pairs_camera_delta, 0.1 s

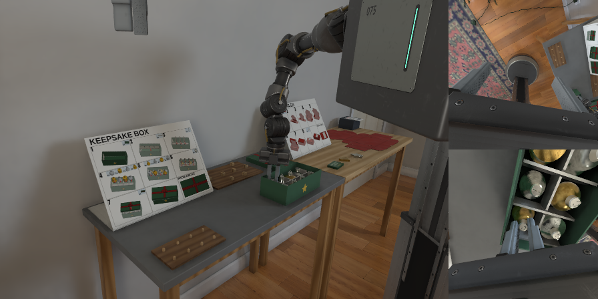R 188 115 1204, -3 95 31, 96 11 -25, 16. L -125 -172 426, -3 95 31, -8 -31 95, 110. Base. Camera 546, 3 -95 -31

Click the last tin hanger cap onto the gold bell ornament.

R: position x=+0 y=+2 z=+1 rotation rx=+0.0 ry=-0.2 rz=-0.1 grip=-16 | L: position x=-1 y=+0 z=+0 rotation rx=-0.1 ry=+0.0 rz=+0.0 | base forward=+0 left=+0 turn_left=+0.0
